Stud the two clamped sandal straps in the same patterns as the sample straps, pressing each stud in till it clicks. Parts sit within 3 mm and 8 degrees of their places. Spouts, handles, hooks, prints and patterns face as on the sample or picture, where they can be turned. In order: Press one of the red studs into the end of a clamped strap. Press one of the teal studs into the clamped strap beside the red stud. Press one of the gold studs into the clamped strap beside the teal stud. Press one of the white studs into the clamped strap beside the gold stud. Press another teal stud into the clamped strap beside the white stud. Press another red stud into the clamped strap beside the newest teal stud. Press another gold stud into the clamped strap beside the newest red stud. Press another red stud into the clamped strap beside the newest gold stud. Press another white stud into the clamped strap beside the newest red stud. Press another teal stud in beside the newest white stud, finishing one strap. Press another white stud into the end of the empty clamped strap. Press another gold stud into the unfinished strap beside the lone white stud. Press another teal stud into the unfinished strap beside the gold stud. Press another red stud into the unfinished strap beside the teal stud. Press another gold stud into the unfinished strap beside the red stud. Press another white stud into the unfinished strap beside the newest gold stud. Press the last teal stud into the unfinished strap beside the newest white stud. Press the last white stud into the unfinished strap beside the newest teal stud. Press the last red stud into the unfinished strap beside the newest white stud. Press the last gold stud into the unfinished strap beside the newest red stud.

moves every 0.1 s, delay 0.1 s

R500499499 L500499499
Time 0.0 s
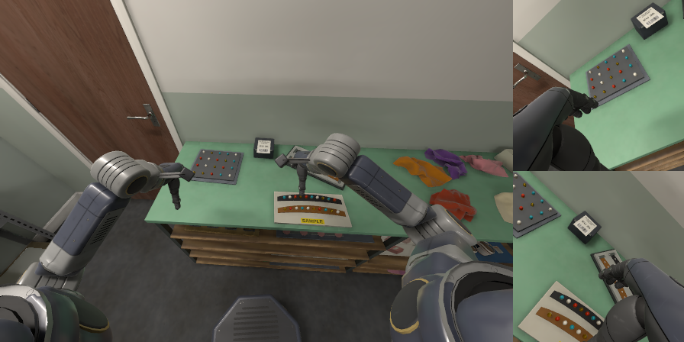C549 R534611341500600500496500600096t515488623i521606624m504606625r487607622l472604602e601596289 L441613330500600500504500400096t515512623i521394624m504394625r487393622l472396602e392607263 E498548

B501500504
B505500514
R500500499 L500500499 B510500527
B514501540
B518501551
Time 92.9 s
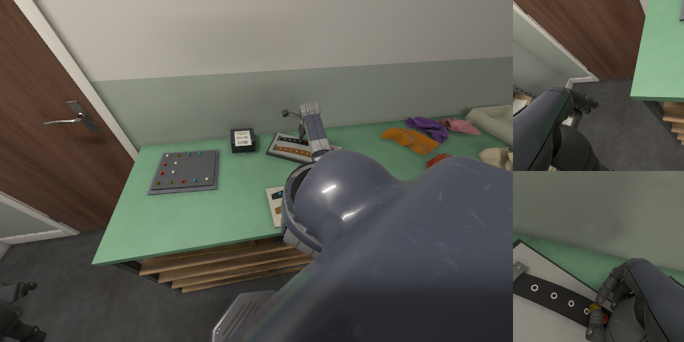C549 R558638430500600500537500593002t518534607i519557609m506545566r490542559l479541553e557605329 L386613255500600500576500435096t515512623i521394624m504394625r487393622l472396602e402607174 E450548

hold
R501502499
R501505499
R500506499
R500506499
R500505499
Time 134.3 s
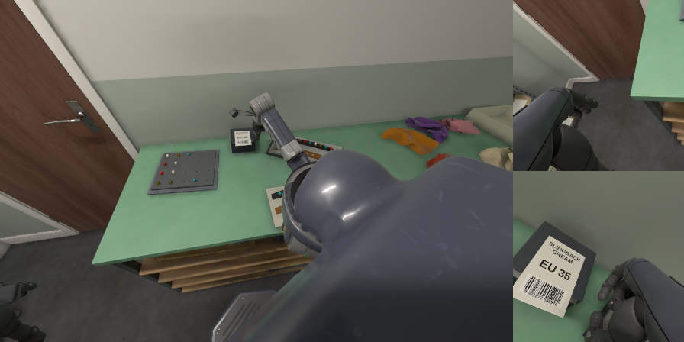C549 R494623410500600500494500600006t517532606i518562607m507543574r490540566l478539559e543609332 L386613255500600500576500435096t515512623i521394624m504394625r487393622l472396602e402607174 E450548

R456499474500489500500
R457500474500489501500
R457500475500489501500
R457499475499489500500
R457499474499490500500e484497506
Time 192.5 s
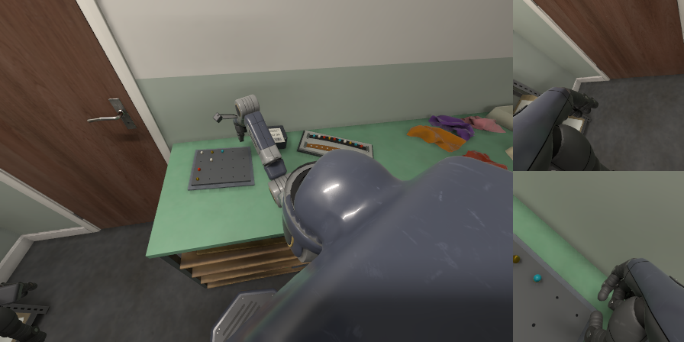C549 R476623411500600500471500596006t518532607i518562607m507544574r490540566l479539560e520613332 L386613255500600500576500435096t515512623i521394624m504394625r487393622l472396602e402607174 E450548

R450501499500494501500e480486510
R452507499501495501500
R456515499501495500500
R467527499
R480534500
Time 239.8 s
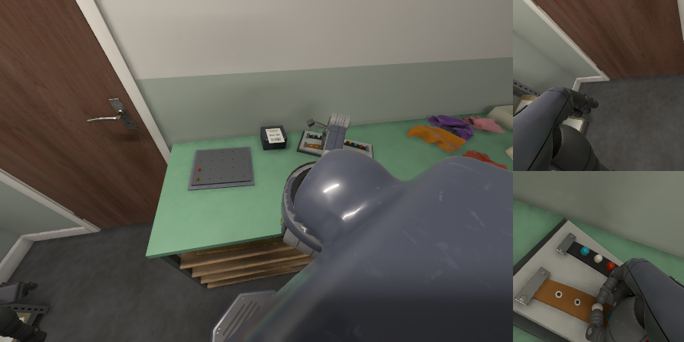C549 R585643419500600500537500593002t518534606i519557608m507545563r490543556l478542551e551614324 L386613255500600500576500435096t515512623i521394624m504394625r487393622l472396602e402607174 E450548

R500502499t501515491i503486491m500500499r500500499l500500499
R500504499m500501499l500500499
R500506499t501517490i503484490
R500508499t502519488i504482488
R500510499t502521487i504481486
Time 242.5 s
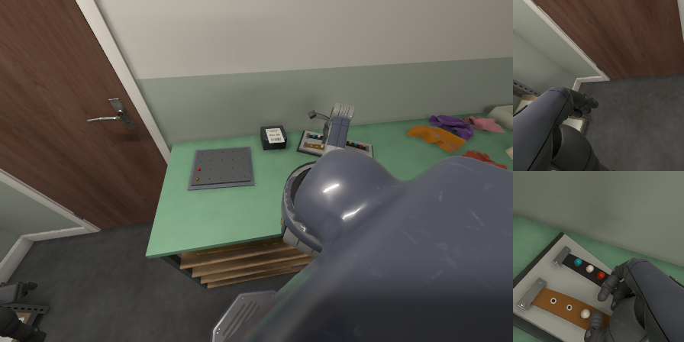C549 R579627418500600500532500595006t518532606i518562608m507543569r490541560l478540554e552611327 L386613255500600500576500435096t515512623i521394624m504394625r487393622l472396602e402607174 E450548

R454486487500493500500m500500505r500500504
R451494486500493500500m500500502r500500502l500500502
R450499486499493500500m500500502r500500502
R450500486499493501500r500500502
R450500486500492501500l500500502
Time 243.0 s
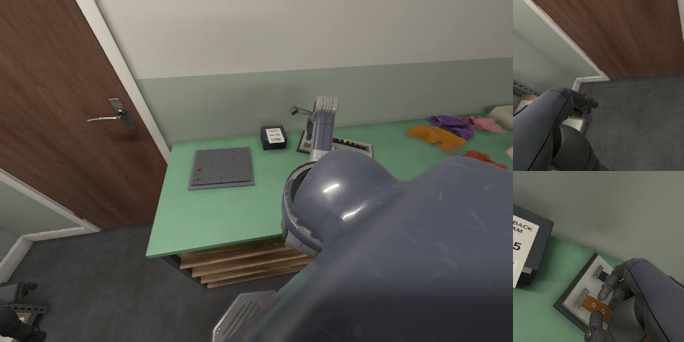C549 R555623412501600500520500598006t518532606i518563608m507543574r490541564l478540558e544618323 L386613255500600500576500435096t515512623i521394624m504394625r487393622l472396602e402607174 E450548

R450500487500492500500r500499501
R450500487500492500500r500499501e489507495
R451499486500492501500e490505496
R451499486499492501500e488504498
R450500487499492500500e487503499
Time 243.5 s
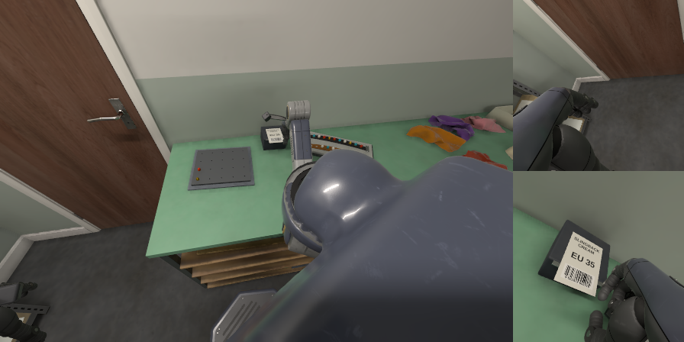C549 R524623404500600500504500600006t518532606i518563608m507543574r490540566l478540559e537622320 L386613255500600500576500435096t515512623i521394624m504394625r487393622l472396602e402607174 E450548

R450500487500491500500
R451499487500491500500
R451499486500492501500
R451500486500492501500
R451500487500492500500
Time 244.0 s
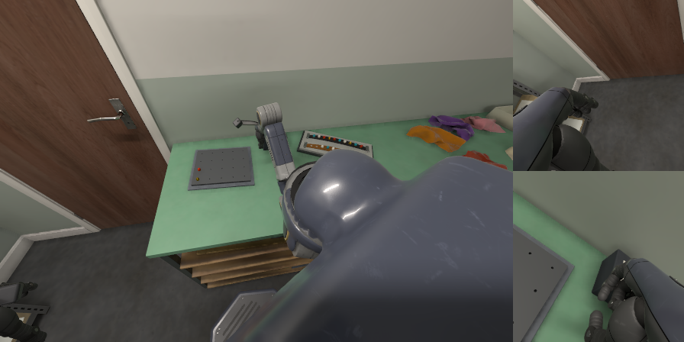C549 R499623398500600500489500599006t518532606i518563608m507543574r490540566l478540560e529623320 L386613255500600500576500435096t515512623i521394624m504394625r487393622l472396602e402607174 E450548

R450499487500492500500
R450499487500492500500
R451499487500493501500e486495508
R451499487500493501500
R451500487500493500500
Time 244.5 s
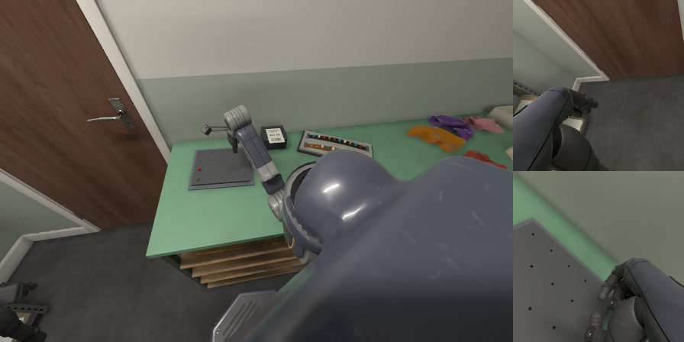C549 R468623390500600500473500596006t518532606i518563608m507543574r490540566l478540560e520620324 L386613255500600500576500435096t515512623i521394624m504394625r487393622l472396602e402607174 E450548

R451499487500493500500
R451501486500494501500
R453507486500494501500
R457515488500495500500
R468527492500497500500
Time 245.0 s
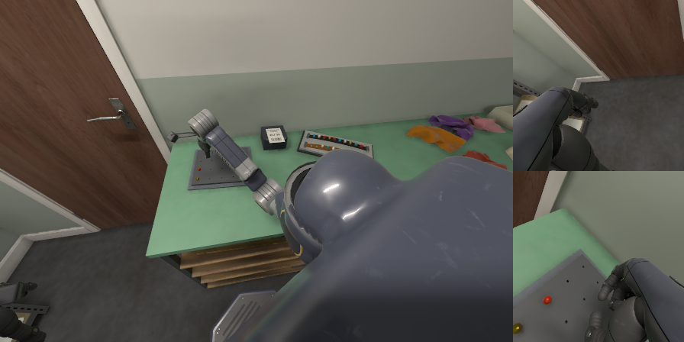C549 R443626384500600500463501593006t518532606i518563608m507543574r490540566l478540560e509616326 L386613255500600500576500435096t515512623i521394624m504394625r487393622l472396602e402607174 E450548

R481535495
R492531497
R498520498501500501500e505505495
R501510499
hold
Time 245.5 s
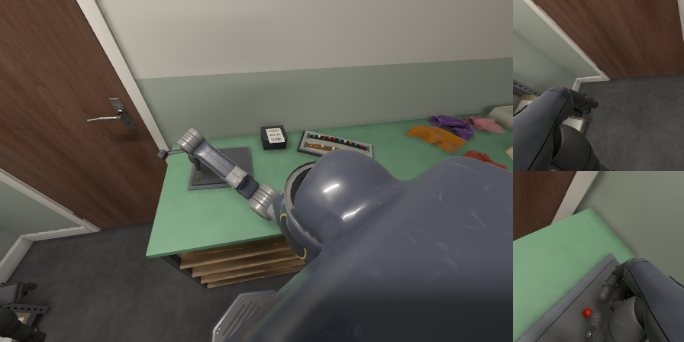C549 R435640382500600500461500592006t518532606i518563608m507543574r490540566l478540560e509620322 L386613255500600500576500435096t515512623i521394624m504394625r487393622l472396602e402607174 E450548

hold
hold
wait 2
R502500500
hold
hold
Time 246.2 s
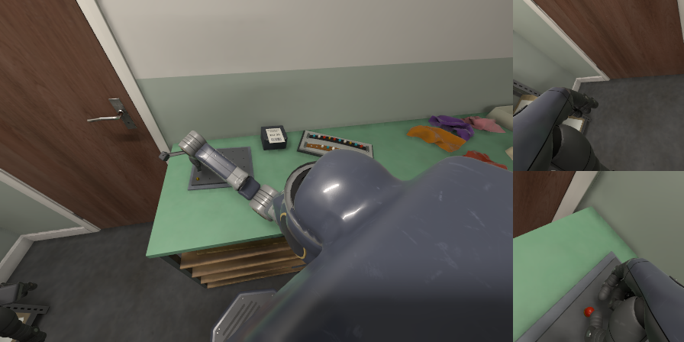C549 R435641382500600500461500592006t518532606i518563608m507543574r490540566l478540560e509620322 L386613255500600500576500435096t515512623i521394624m504394625r487393622l472396602e402607174 E450548

hold
R501504499
R501509499
R501510499
R501509499t500504500i501496500
R501506499t500505500i501495500
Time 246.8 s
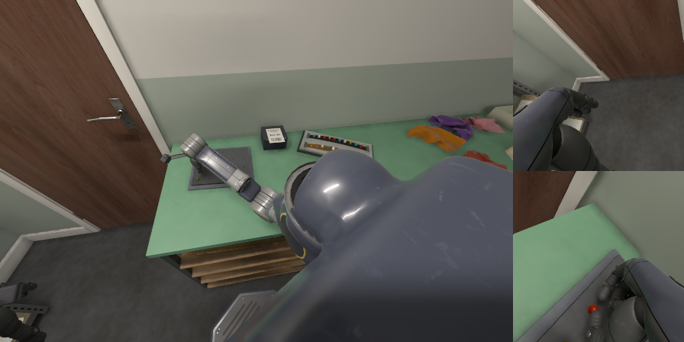C549 R436644382500600500461500592006t518532606i518562608m507543574r490540566l478540560e510621320 L386613255500600500576500435096t515512623i521394624m504394625r487393622l472396602e402607174 E450548

R501503500i501495500
Rt500501500i500495500
Rt500499499i500498499
Rt500502497i500496497m500500498r500500498l501500498
Rt501506496i501495496m500500497r500500497
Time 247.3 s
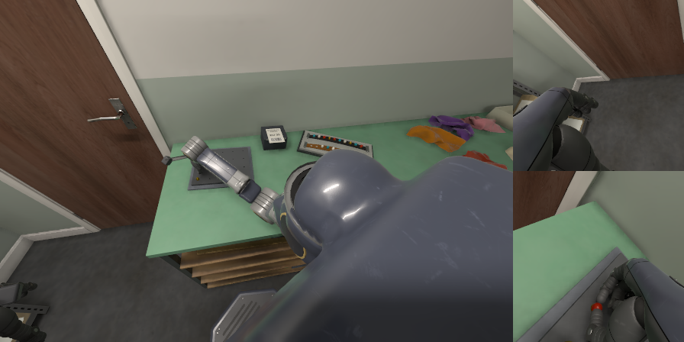C549 R436646382500600500461500592002t517534606i518557608m507543574r490540566l478540559e510621320 L386613255500600500576500435096t515512623i521394624m504394625r487393622l472396602e402607174 E450548

Rm500500497r500500497l501500497
Rt501508496i501494497m500500497r500500497
R501498499m500500497r500500497l501500498
R501490499m500500497r500500497l500500498
R501479500
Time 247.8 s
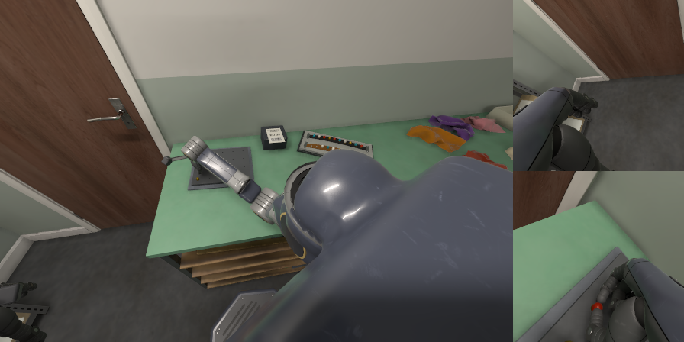C549 R436645382500600500461500592001t518534606i518558608m507543569r490540561l479540556e510621321 L386613255500600500576500435096t515512623i521394624m504394625r487393622l472396602e402607174 E450548

R504466501500502500500t500507497i501493497m500500497r500500497l500500498
R510457502500505500500
R523460505500506500500m500500497r500501498l500501498
R537468509500507500500
R546481512500507500500m500501498r499501499l500501498
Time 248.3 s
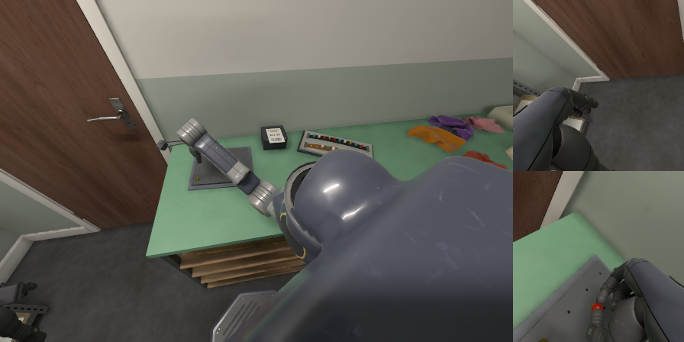C549 R443626384500600500468500595001t517534606i518557608m507543565r491540558l479540553e510617326 L386613255500600500576500435096t515512623i521394624m504394625r487393622l472396602e403607174 E450548

R551493514500508500500e522505500
R552499514499508500500m500501499r500501499l500501499
R552500513499508500500
R552500513500508499500
R552500513500508499500r499501499
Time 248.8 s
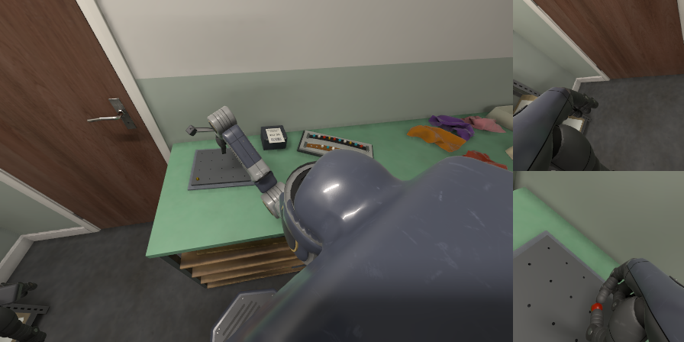C549 R474623392500600500484500599002t517534606i518557608m507545563r490542557l478542551e521621323 L386613255500600500576500435096t515512623i521394624m504394625r487393622l472396602e402607174 E450548

R552499514500509500500
R552500514500509500500
R552500513500509500500
R551499513500509499500
R551499513500509499500e516498500
